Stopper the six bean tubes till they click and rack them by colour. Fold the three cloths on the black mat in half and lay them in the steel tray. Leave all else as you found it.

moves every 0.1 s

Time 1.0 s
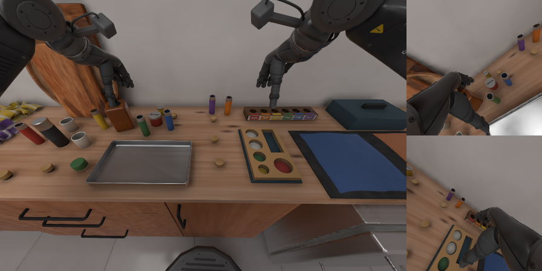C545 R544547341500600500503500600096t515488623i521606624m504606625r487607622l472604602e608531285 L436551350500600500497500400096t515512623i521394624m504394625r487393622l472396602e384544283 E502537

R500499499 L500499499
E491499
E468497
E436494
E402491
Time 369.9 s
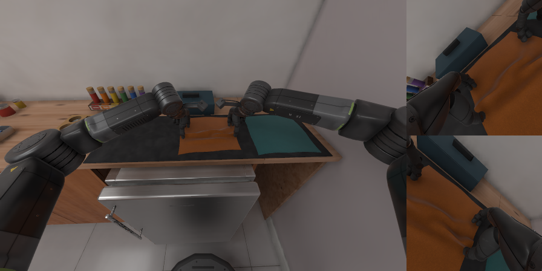C543 R533599368500600495492505600062t515508624i524585626m506586625r490540566l479539560e598545297 L479599365500600495492495400062t515492624i524415625m506415625r490460566l478461560e411563301 E500536

R500501499 L500502499
hold
hold
R499500499
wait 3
R500500497 L500499497e500496501
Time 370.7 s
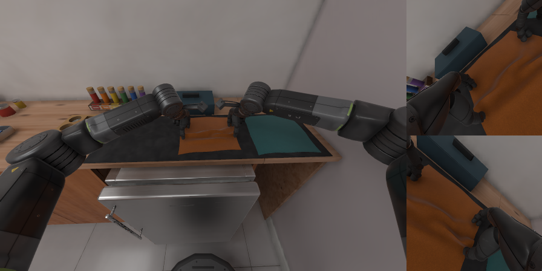C543 R533599369500600495492505600062t515508624i524585626m506586625r490540566l479539560e598545298 L479599365500600495492495400062t515492624i524415625m506415625r490460566l478461560e411564301 E500536

R500500496e501497499 L500499496
R500500494 L499499495
R500500494 L499499495
R500500494m501497500 L499499495
R501500494m501496500 L499499495
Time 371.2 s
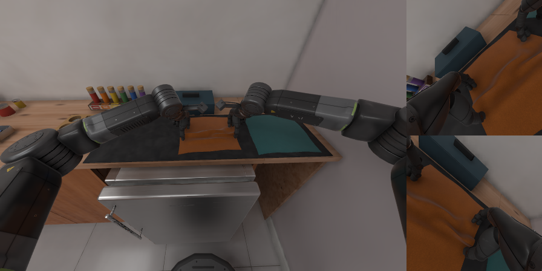C543 R533599367500600495492505600064t515508624i524585626m507589625r490540566l479539560e599544297 L479599363500600495492495400062t515492624i524415625m506414625r490460566l478461560e410562300 E500536

R501500494m500495500 L499499495
R500500494m500495500 L499499495
R500500494m500495500 L500499495
R500500494m500495500 L500499495
R500500494m500495500 L500499496
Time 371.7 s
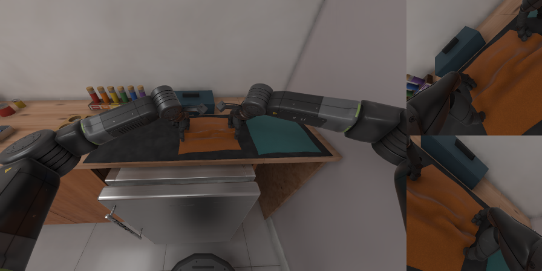C543 R533599365500600495492505600063t515508624i524586626m507586625r490540566l479539560e600544296 L479599361499600495492495400062t515492624i524415625m506414625r490460566l478461560e409563300 E500536

R500500494 L500499496
R501500494m499495499 L500499495
R501500494 L500499495
R501500494 L499499495
R500499494m500499500 L499499495
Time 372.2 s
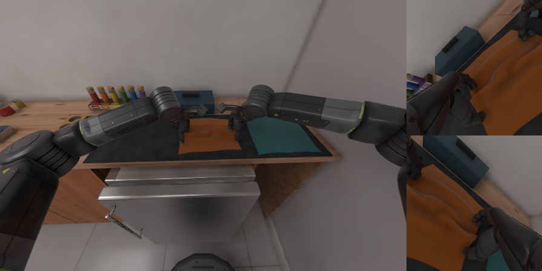C543 R534599362500600495492505600062t515508624i524588625m506582624r490540566l479539560e601543295 L479599359500600495492495400063t515492624i524415625m506414625r490460566l478461560e408563300 E500536

R500499495m500503501 L499499495m500501500
R500499495i500497500 L499499495
R500499495m500503501 L499499495
R500500495 L500499495
R500500496
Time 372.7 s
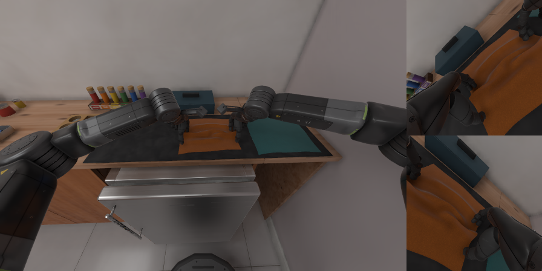C543 R534599361500600495492505600063t515508624i524585625m506587626r490540566l479539560e602543295 L479599357500600495492495400063t515492624i524415625m506414625r490460566l478461560e407563299 E500536

hold
Ri500501500
Rm501498500
hold
Rm501497499
hold
R499500500m500497500 L500499500
R499500502 L500499501
R499500503m499498500 L500499502
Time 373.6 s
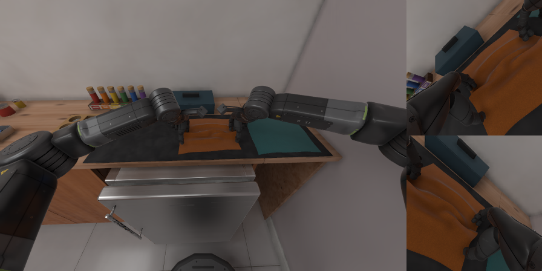C543 R534599361500600495492505600062t515508624i524586625m507585625r490540566l479539560e602543295 L479599358500600495492495400062t515492624i524415625m506415625r490460566l478461560e407563299 E500536

R499500504 L500499503
R500499504 L500499503m500499500
R500499505i500502500 L500499504
R500499505m500502501 L500499503
R499499505i500503500 L500499503
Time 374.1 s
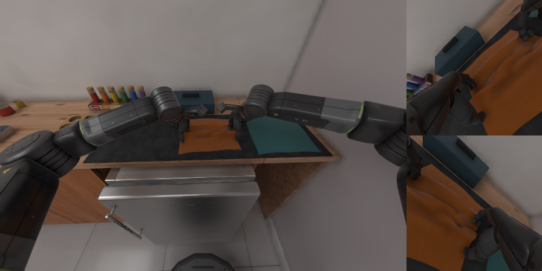C543 R534599363500600495492505600061t515508624i524584625m506583625r490540566l479539560e601544296 L479599359500600495492495400062t515492624i524415625m506415625r490460566l478461560e408563300 E500536

R499500504m500503501 L500499503
R500500504 L500499503
R500500504m500504501 L500499503
R500500505i500502500 L500499503
R499500505m500505501 L500499503
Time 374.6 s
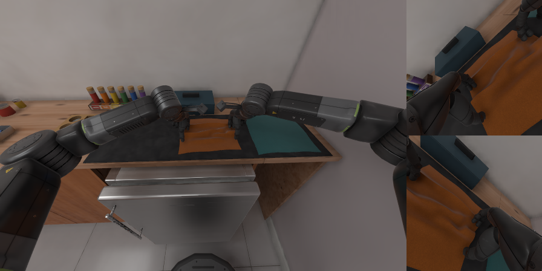C543 R533599366500600495492505600061t515508624i524585625m506583625r490540566l479539560e600544297 L479599361500600495493495400062t515492624i524415625m506415625r490460566l478461560e409563300 E500536

R499500505m501506501 L500499503
R500500504 L500499503
R500500504i500499500 L500499503
R500500504m500506500 L500499503
R500500505 L500499504
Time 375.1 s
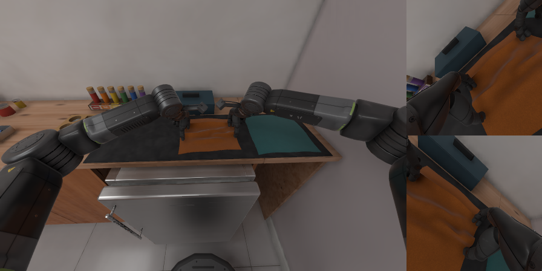C543 R533599368500600495492505600063t515508624i524586625m507585625r490540566l479539560e598544297 L479599363500600495492495400062t515492624i524415625m506415625r490460566l478461560e410563301 E500536

R500500505 L500499503
R499500504 L500499503
R499500504 L500499503
R499500504 L500499503
R500500504 L500499503
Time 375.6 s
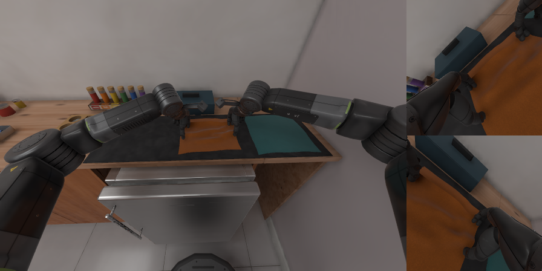C543 R533599370500600495492505600063t515508624i524586625m507586625r490540566l479539560e597544298 L479599365500600495493495400062t515492624i524415625m506415625r490460566l478461560e411563301 E500536

R500500504 L500499503
R500500504 L500499502
Rm499503501 L500499501
hold
hold
Rm500503501
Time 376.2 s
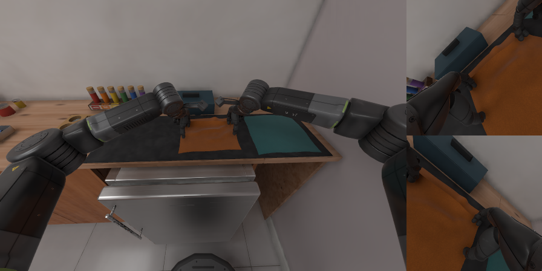C543 R533599372500600495492505600063t515508624i524586625m506586625r490540566l479539560e596545299 L479599366500600495492495400062t515492624i524415625m506415625r490460566l478461560e412563301 E500536

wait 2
R500500499501500500500 L500498499
L500498499501500500500
R501500499501500500500 L500497500502500500500
R501500499502500500500 L500498500503500500500
R500500499502500500500 L500499500503500500500
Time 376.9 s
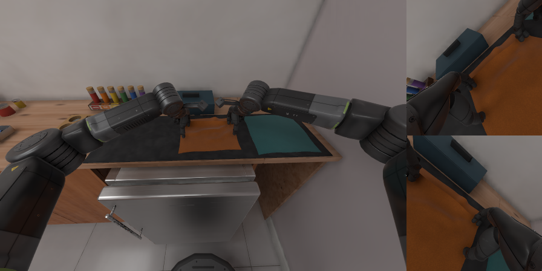C543 R533599372500600497492503600063t515508624i524586625m506586626r490540566l479539560e597545298 L480599367499600497493497400063t515492624i524415625m506414625r490460566l478461560e411563301 E500536

R500500499502500500500 L500499500
R500500499502500500500 L500499501502500500500
R500500499502500500500m501502500 L500500501502500500500
R500501498502500500500 L500502500502500500500
L499503499502500500500
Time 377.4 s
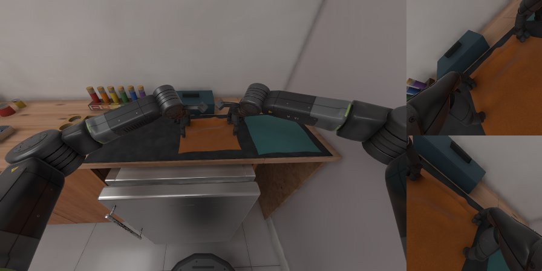C543 R533600372500600501492499600063t515508624i524586625m507586626r490540566l479539560e598545298 L480599367499600501492501400063t515492624i524415625m506414625r490460566l478461560e411564301 E500536

R500501499501500500500 L499502499
Rm500501500
hold
hold
Rt500506500i500495500m500495500 Lt499493500i500506500m500505500
Rt500512500i500489500m500489500 Lt499487500i500512500m500511500
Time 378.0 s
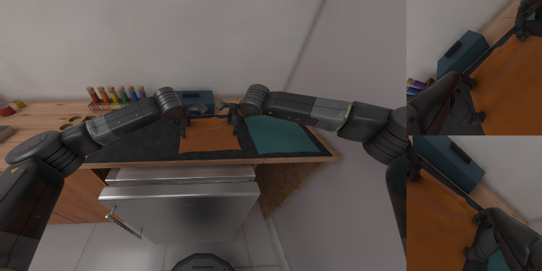C543 R533600372500600501492499600062t515508624i524585625m507586625r490540566l479539560e598545298 L479600367499600502492502400061t516492624i524416625m506415625r490460566l478461560e411564301 E500536

Rt500513500i500488500m500488500 Li500512500m500512500
Ri500495500m499489500 Lt500496500i500501500m500501500
Rt500498500i500496500 Lt501493500i500501500m500501500r500500498l501500498
Rt500503499m500499499 Lt501492499i500502499m500502499r500500497l501500497
Rt500508499i500495499m500498499r500500497l501500498 L500500500t500496500i500504500m500505500r500499500l500501500
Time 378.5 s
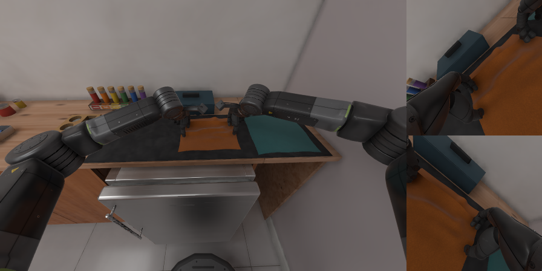C543 R533600372500600501492499600045t515513624i524573626m506573625r490540566l479539560e598545298 L479600367499600502492502400043t515484624i524426625m506425625r490460565l479461558e411564301 E500536

Rt500510499m500498499 Li500501500m500501500r500500501l500500501
Rr500500497l501500497 Lt500493499i500503500m500502500r500500499l500500499
Ri500498500m500498500r500500497l501500497 Lt500496500i500501500m500501500r500500501l500500501
Rt501508500i500498500m500498500r500500497 Lt500496500m500502500r500500501l500500501
Ri500498500m500498500r500500497l500500498 Lt500498500m500500501
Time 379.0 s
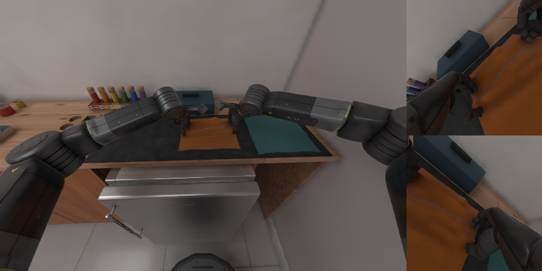C543 R533600372500600501492499600037t515517624i524568625m506570625r490540561l480539555e598545298 L479600368499600502492502400037t515481624i524429625m506428625r490460566l479461559e411564301 E500536

Rt501508499i500498500m500498500r500501498l500501498 Lt500496500i500501500m500501500
Rt501508499i500498500m500498500r500501498 Lt500498500i500499500m500499500
Ri500498500m500498500l500501499 Lt500497500
Rt500505500r499501499l500501499
Rr499501500l500501500
Rt500504500r500501501l500500501 Lt501496499m500501500
Rr500500502l500499502
Rr500500503l500499502
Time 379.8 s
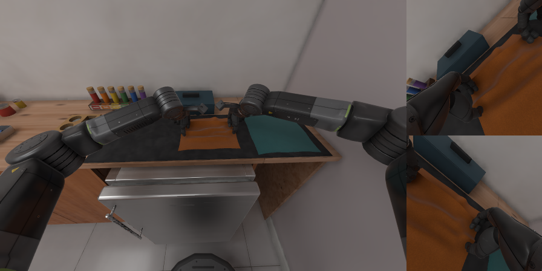C543 R533600372500600501492499600032t515519624i523565625m506567624r490541560l478540554e598545298 L479600368499600502492502400037t515480624i524428625m506428625r490460566l479461559e411564301 E500536

Rl501500502 Lt500496500
Rt500503500r500500502l501500502
Rr500500502
hold
Rl500500501 Lt501496500
hold
Rr500499501
hold
Rm500500501
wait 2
R500501500500500500500i500500501 Lt501496499
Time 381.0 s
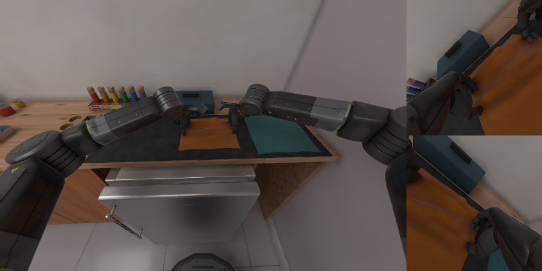C543 R533600372500600501492499600032t515519625i523565625m506567625r490540564l479540558e598545298 L479600368499600502492502400036t515479625i524428625m506428625r490460566l479461559e411564301 E500536

R500501500498500500500 L500500500498500500500
R500500500496500500500 L500499501495500500500
R500499501495500499500t500504500i500499500m500499500 L500498501494500500500
R500499500494500499500 L500497500494500500500t499500500m500499500
Rt500503500i500499500m500499500 Lt499503500
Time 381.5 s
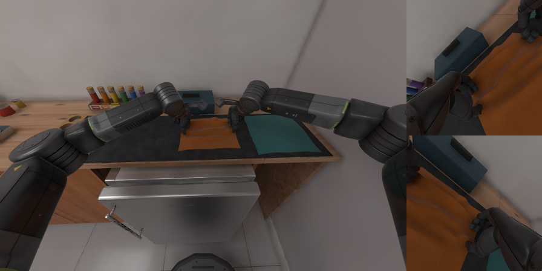C543 R533599372500600495492505600027t515523625i523564625m506566625r490540564l479540558e596545299 L479599367499600494492494400032t516475624i524428625m506429625r490460566l479461559e413563302 E500536

Rm500499500
Ri500498500m500498500
Rt500502500
hold
R499500498i500497500m500499500
R499500496t500502500m500498500 L500499497
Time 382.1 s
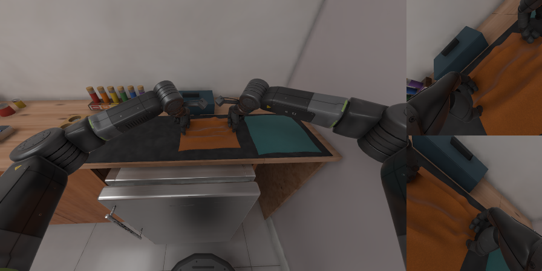C543 R533599372500600494492507599024t515526625i524564626m506564625r490540564l479540558e596544299 L479599367499600493492493401035t515478624i524428625m506428625r490460566l479461559e413563302 E500536

R500500494i500496499 L500499496
R500500494m500498500 L499499495
R500500494t500502499i500496499 L499499495
R500500495m500499500 L499499495
R500500494 L500499495
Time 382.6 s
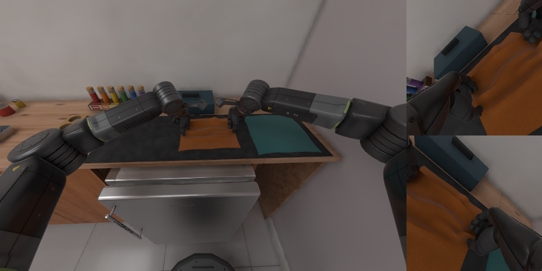C543 R533599370501600493492507599018t516528624i524561625m506561625r490540564l479540558e597544298 L479599365499600493492493401035t515478624i524428625m506428625r490460566l479461559e412563301 E500536

R500500494 L500499495e499497500
R500500494 L500499495
R500500495i499498500 L499499495
R500500495 L499499495
R500500494 L500499495
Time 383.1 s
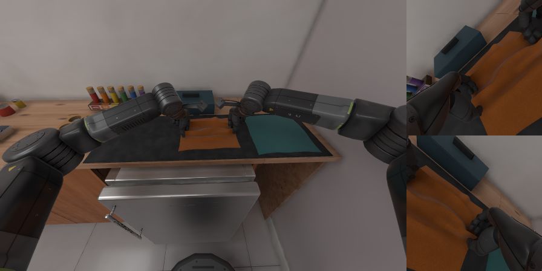C543 R533599368500600494492506599018t516529624i524562626m506561625r490540564l479540558e598544298 L479599364499600493493493401035t515478624i524428625m506428625r490460566l479461559e411562301 E500536

hold
R500500496 L500499498
hold
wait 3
Li500499500
R500500498500500500500t500504499i500496498m500498499 Lt500496500i500504500m500505500
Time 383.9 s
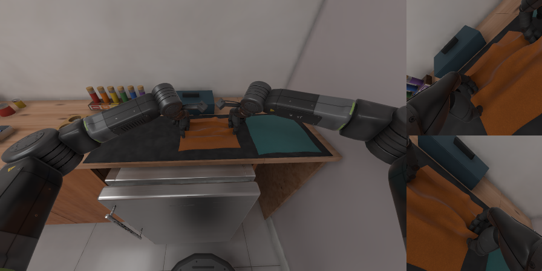C543 R533599367500600493492507599018t516529624i524561626m506561625r490540564l479540558e598544297 L479599363499600493492493401035t515478624i524428625m506428625r490460566l479461559e410562301 E500536

R500500498501500500500t500507499i499494498m500496499r500500497l500500498 L500499500501500500500
R500500499502500500500t500507499 L500499500502500500500m500505500
R500499500502500500500r500500497l501501498 L500499500503500500500t500497500i500504500m500505500
R500499499502500500500t500503500i500498500m500498500r500500497l501501498 L500500500m500505500
R500499499502500500500i500498500m500498499l501501498 L500500501502500500500t500497500i500504500m500505500
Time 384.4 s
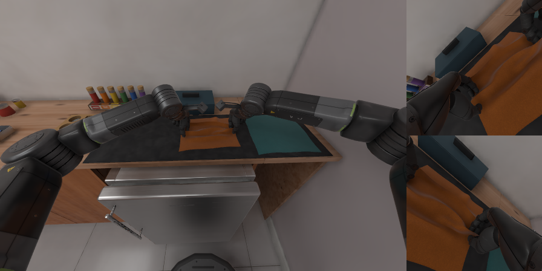C543 R533600367500600496492504600005t516536623i523555624m506557624r490540560l479541555e599544297 L479599363499600496492496400023t515473624i524434625m506436625r490460566l479461559e410563300 E500536

R500499499503500500500t500503499i500497500m500497499r500501497l500500498 L500499501502500500500t500497500i500504500m500505500
Rt500503499l500500498 L500499500502500500500t500497500i500504500m500505500
R500499499502500501500t500503499i500497500r500501498l500500498 L500499500502500500500t500497500i500504500m500505500
R500499499502500501500m500498500l500501498 L500500500502500500500t500497500i500504500m500505500
Rt500504499r499501499 L500499500t500496500i500504500m500505500
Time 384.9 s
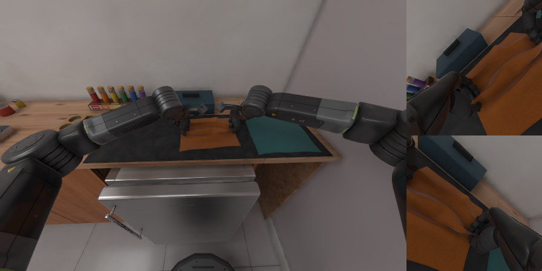C543 R533600367500600499492501600002t516537623i523553625m506555624r490541557l479541552e600545296 L479600364499600499492499400012t515469624i524440625m506444625r490460566l479461559e410563300 E500536

Rm500498500 Lt500496500i500504500m500505500
Ri500498499m500498499r499501499 Lt500496500i500504500m500505500
Rt500504499r500501499 Lt500496500i500505500m500505500
Rm500498499 Lt500496500i500505500m500505500
Lt500495500i500505500
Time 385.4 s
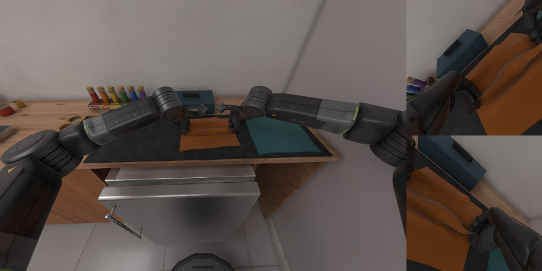C543 R533600367500600500492500600001t516537623i524552625m506554624r490543556l478542551e600545296 L479599364499600500493500400001t515465625i524446626m506451626r490460566l479461559e410563300 E500536

Lt500494500i500506499
Lt500493500i499506499
Rt500504499 Lt500495498i499503499m499504498
Lt500490496i498505498m499506496r500500499l500500499
Lt500487496i498506498m499507496r500500497l501500497
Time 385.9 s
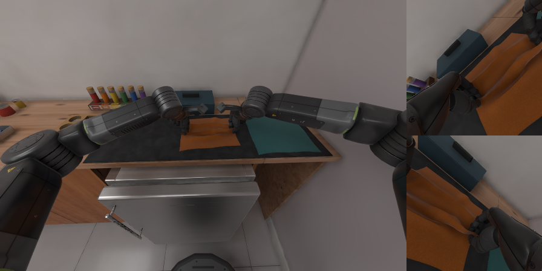C543 R533600367500600500492500600001t516537623i524553625m506554624r490543556l478542551e600545296 L479599364499600500493500400000t515464625i524450625m506451626r490460566l478461559e410563300 E500536

Ri499497499 Lt501487496
Lr500500497l501499497
Lr500500497
Lr500500497l500500498
Lr500500497l500500498
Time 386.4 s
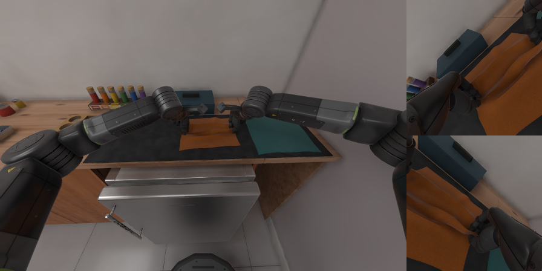C543 R533600367500600500492500600001t516537623i523552625m506554624r490543556l478542551e600545296 L479599365499600500493500400000t515463625i524451625m506451626r491460561l479460555e410563300 E500536

Lr500500497l500500498
Ll500499498
Lr499499498l500499498
Rt501510497i499495498m499495498r500500501l500500501 Lt501482494i498507497m499509495
Rt501516494i498492497m499492497 Lt502475490i496511495m499513493r500498499l500499499
Rt502517494
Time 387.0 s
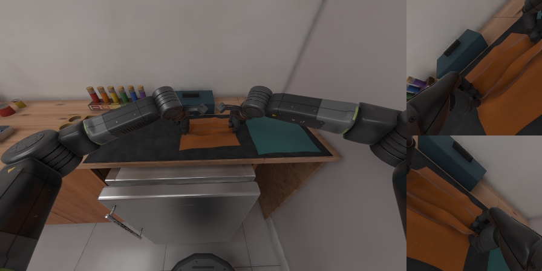C543 R533600367500600500492500600000t516538623i523552625m506554624r490542557l478542552e600545296 L480599364499600500492500400000t515462625i524450625m505452626r490459557l478459552e410563300 E500536

Ri498491497m500492496r500501499l500500499
Rm500492496 Lr499499499
Rt502518493i498490496m499491496
R499499499i497490496
R499498499 L499498499
R500496499 L499497499
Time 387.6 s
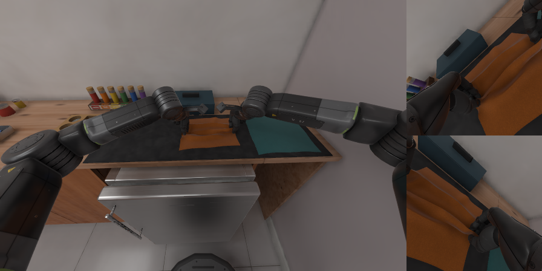C543 R533600367500600500492500600000t515538623i523553625m505553625r490543556l478542551e600545296 L480599364499600500492499400000t514462625i522450625m504452626r490457556l478458551e410563300 E500536

R500495499i498489496 L499495499
R500493499 L500493499
R500491499t502519493m500491496 L500491499
R500489499 L500489499
R500488499i498489495 L500488499t503476490
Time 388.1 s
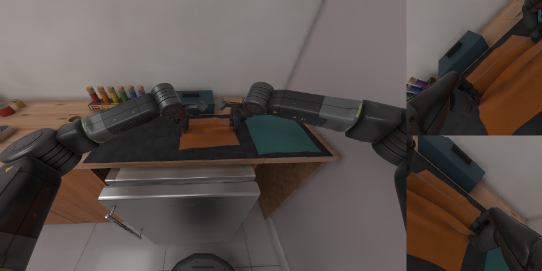C543 R533597367500600500492500600000t515537624i523552626m505552625r490543556l478542551e600543296 L479596364499600500492500400000t514462625i522450625m504453626r490457556l478458551e410562300 E500536

R499487499t502520492m500491495 L500487499
R499487499 L500487499
R499487499 L500486499
R500487499 L500487499
R500487499 L499487499
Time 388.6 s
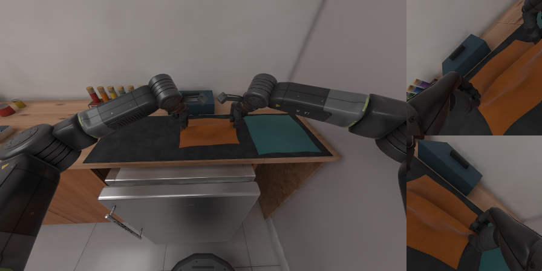C543 R533591367500600500492500600000t516538624i523552625m506553625r490543556l478542551e600541296 L480591364499600500493500400000t514462625i522450625m504453626r490457556l478458551e410559301 E500536

R500489499 L499489499
R500492499e498494500 L500492499
R500494499 L500494499
R500495499 L500496499
L500497499
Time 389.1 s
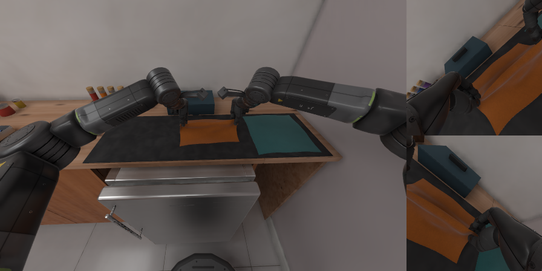C543 R533587367500600500492500600000t516538624i523552625m506553625r490543556l478542551e600539295 L479587364499600500493500400000t514462625i522450625m504453626r490457556l478458551e411558301 E500536

hold
hold
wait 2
R499497499 L500496499
R499494499 L500494499
R500490499 L500489499
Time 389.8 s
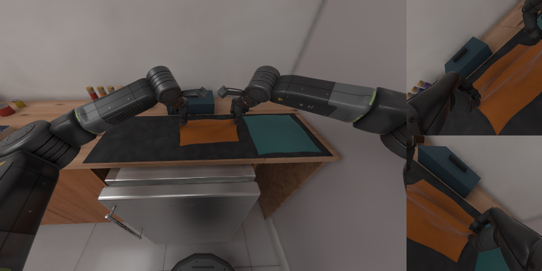C543 R533586367500600500492500600000t516538624i523552625m506553625r490543556l478542551e600538295 L480586364499600500492500400000t514462625i522450625m504453626r490457556l478458551e411557301 E500536

R500487499 L499487499
R500484498 L499483499e501489500
R499483498 L500483498
R500482498 L500482498
R500483498 L500482498
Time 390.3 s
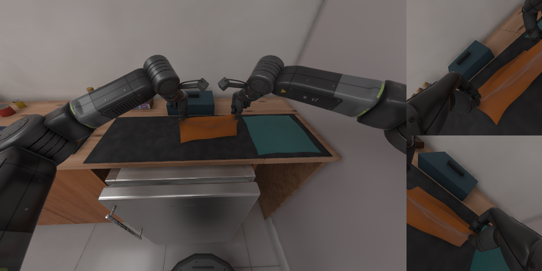C543 R533580367500600500492500600000t516538624i523552625m506553625r490543556l478542551e599536295 L480580364499600500492500400000t514462625i522450625m504453626r490457556l478458551e412553302 E500536

R500483498 L499482498
R499483498 L500482497
R500483497 L500482497
R500483497 L500482497
R500483496 L499482496
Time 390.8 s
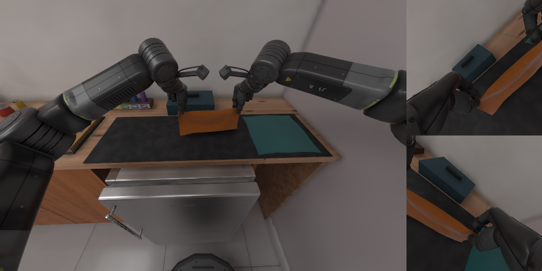C543 R533572366500600500492500600000t516538624i523552625m506553625r490543556l478542551e599532294 L480571364499600500492500400000t514462625i522450625m504453626r490457556l478458551e413549302 E500536

R500483495 L499482495
R500484493 L500483494
R500484493 L500483494
R500484492 L500483492
R500485491 L500483491
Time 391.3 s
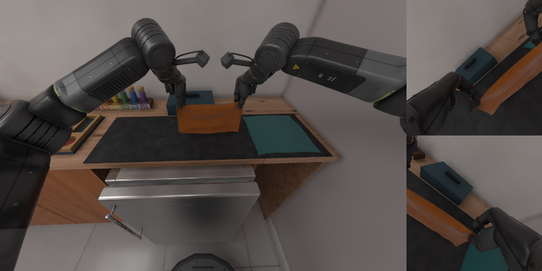C543 R534565364500600500492500600000t516538624i523552625m506553625r490543556l478542551e599529293 L479563361499600500493500400000t514462625i522450625m504453626r490457556l478458551e413545302 E500536

R499486491 L500484491
R499486491 L500485492
R500488492 L499488492
R500490493 L500490493e498493498
R500493495 L500492495
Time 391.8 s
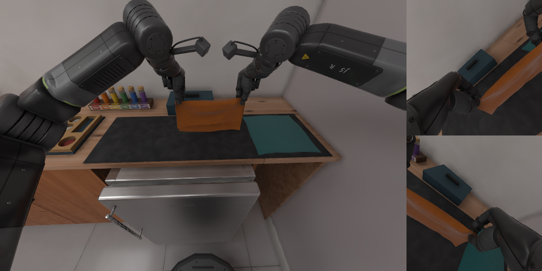C543 R534559360499600500492500600000t516538624i523552625m506553625r490543556l478542551e600527291 L480557358499600500492500400000t514462625i522450625m504453626r490457556l478458551e413542301 E500536

R499495496 L500494497
R499496497 L499496498
hold
hold
L500499498
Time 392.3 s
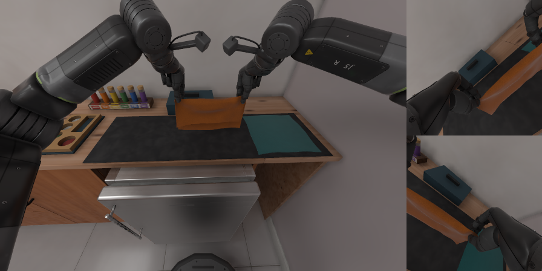C543 R533558359500600500492500600000t516538624i523552625m506553625r490543556l478542551e600526291 L479555357499600500492500400000t514462625i522450625m504453626r490457556l478458551e413540301 E500536

hold
hold
hold
hold
hold
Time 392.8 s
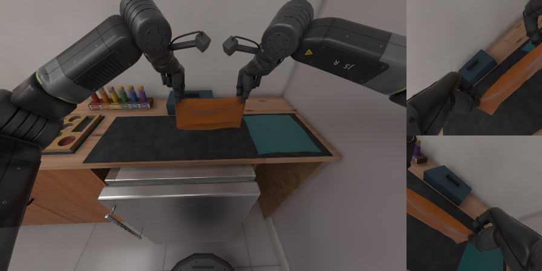C543 R533558359500600500492500600000t516538624i523552625m506553625r490543556l478542551e600526291 L480555357499600500493500400000t514462625i522450625m504453626r490457556l478458551e413540301 E500536

hold
hold
R500499499
hold
B500501500
B500505500
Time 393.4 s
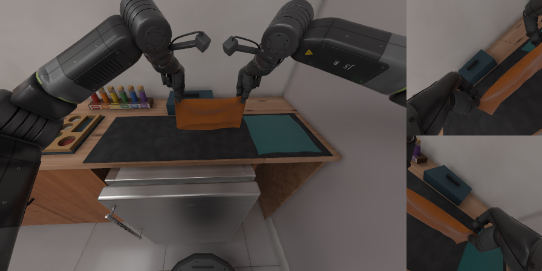C543 R533558359500600500492500600000t516538624i523552625m506553625r490543556l478542551e600526291 L480555357499600500492500400000t514462625i522450625m504453626r490457556l478458551e413540301 E500536

B500509500
B500514500
B500519500
B499524500
B499527500
